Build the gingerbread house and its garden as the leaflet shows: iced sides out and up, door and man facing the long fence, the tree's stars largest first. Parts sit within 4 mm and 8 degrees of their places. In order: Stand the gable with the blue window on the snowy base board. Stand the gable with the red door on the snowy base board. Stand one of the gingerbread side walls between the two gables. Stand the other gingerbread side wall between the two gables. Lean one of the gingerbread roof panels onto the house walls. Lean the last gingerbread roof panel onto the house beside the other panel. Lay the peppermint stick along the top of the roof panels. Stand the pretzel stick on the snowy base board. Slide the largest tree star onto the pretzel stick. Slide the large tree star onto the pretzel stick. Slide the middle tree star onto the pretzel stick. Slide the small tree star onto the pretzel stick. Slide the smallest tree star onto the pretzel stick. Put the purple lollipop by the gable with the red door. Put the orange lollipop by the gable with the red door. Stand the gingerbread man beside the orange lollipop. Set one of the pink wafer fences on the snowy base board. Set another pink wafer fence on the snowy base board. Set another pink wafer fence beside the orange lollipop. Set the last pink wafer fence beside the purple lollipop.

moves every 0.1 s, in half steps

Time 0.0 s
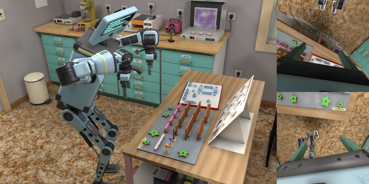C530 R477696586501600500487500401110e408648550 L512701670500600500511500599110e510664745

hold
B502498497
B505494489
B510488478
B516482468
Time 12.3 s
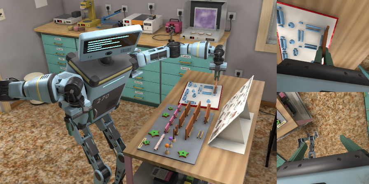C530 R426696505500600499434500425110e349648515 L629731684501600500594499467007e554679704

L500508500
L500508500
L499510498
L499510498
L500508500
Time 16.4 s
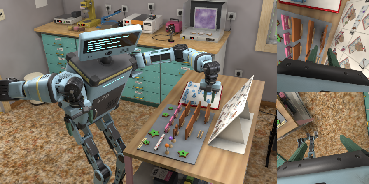C530 R426696505500600499434500425110e349648515 L596723601500600500591500459032e562671670

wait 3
L500500500
hold
hold
L500508500
L500520500498500501500
L499534503e501510508
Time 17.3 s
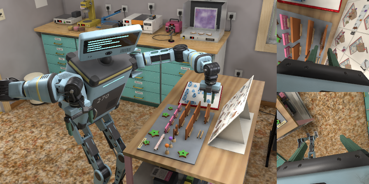C530 R426696505500600499434500425110e349648515 L596725601500600500591500459032e562673670

L499544503e502510504
L500542500
L500534500
L501524502
L500510500
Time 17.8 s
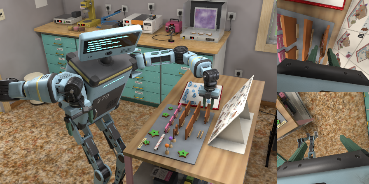C530 R426696505500600499434500425110e349648515 L596735601500600499591500459032e562676670

L500502500
hold
L500500500500500500468
hold
hold
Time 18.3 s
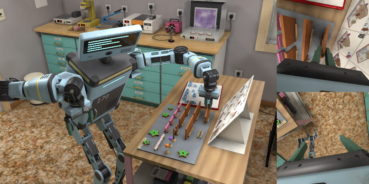C530 R426696505500600499434500425110e349648515 L596735601500600499591500459009e562676670

hold
hold
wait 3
L500484500
L502466504
L510456520
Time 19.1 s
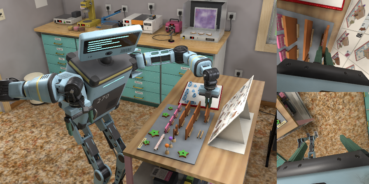C530 R426696505500600499434500425110e349648515 L596732601500600499591500459007e562674671

L520456539
L533466564500498500500
L542480587500496500500
L544488597500496500500
L540490598502496499500
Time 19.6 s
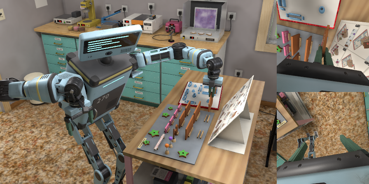C530 R426696505500600499434500425110e349648515 L605724620500600499592499461007e561673683

L533492601
L525492604500498500500e479500565
L515492606500496500500
L506492605
L497494605503498501500
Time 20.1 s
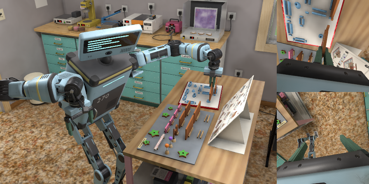C530 R426696505501600499434500425110e349647515 L611722649500600499593499463007e555675702

L491492605
L483492606500496500500
L478494604500496500500
L476498600
L478504595503498501500
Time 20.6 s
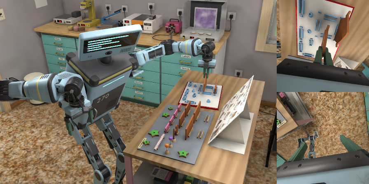C530 R426696505501600499434500425110e349648515 L606721678500600499594499465007e544681721

L481514581
L484524563500498500500
L492530538
L496528517
L500518504
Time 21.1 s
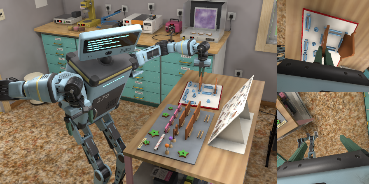C530 R426696505500600499434500425110e349647515 L603727693500600500594500467007e536685729

hold
L500500500
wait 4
L500502500
L498506501
L498508501
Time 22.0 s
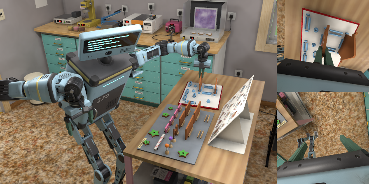C530 R426696505500600499434500425110e349647515 L603729693500600500594500467007e536685729

L498510501
L499510503497500499500
L501508502
L500508500
L500510500
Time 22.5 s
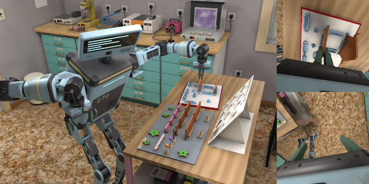C530 R426696505500600499434500425110e349647515 L603731693501600499594499467007e535685730

L500510500
L500510500
L500510500
L500508500
L500506500
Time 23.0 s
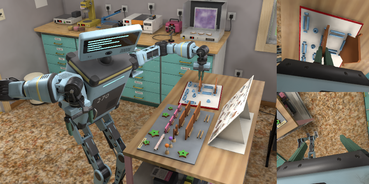C530 R426696505500600499434500425110e349647515 L603734693501600499594499467007e535686730

hold
hold
hold
L500500500500500500515
L500500500500500500513
hold
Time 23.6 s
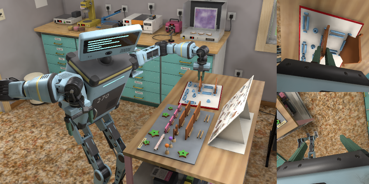C530 R426696505500600499434500425110e349647515 L603734693501600499594499467021e535686730

hold
hold
hold
L500490500
L500476500
L502462499
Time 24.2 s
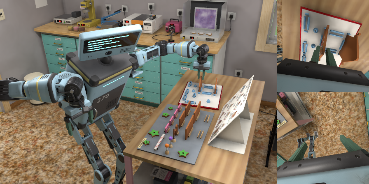C530 R426696505500600499434500425110e349647515 L603731693501600499594499467020e535685730

L498452496500504500512
L491454478500520500500
L481462458500538500500
L474478442500550500500
L471494434500558500500
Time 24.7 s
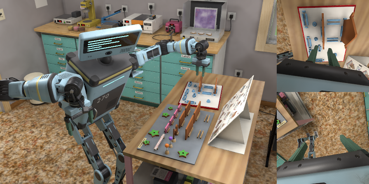C530 R426696505500600499434500425110e349647515 L598721683501600499580498439032e537684728

L470504432501562502500
L468506431501562502500
L468506431500562500500
L468506431500562500500
L469508430500562500500
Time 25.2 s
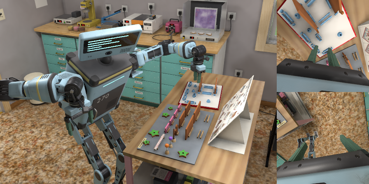C530 R426696505500600499434500425110e349647515 L589723664500600499531499405032e541682724

L469508430498560501500
Re500502500 L468506433498560501500e522484474
L468506433500562500500
L469504429500564500500
L468508431501562502500
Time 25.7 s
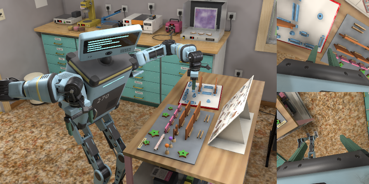C530 R426696505500600499434500425110e349648515 L581725645500600500473500404032e547679716

L468508431498560501500
L469506430498560501500
L470506432500562500500
L468506433500562500500e524484447
L468506431500562500500e522480448
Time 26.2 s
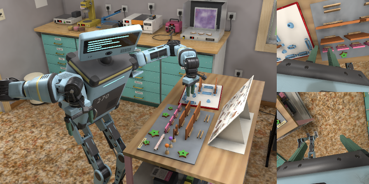C530 R426696505500600499434500425110e349648515 L572726626500600500423500436032e555675703

L469506430500560500500
L470508432498560501500
L468508433498562501500
L468506433500562500500
L470506432500560500500
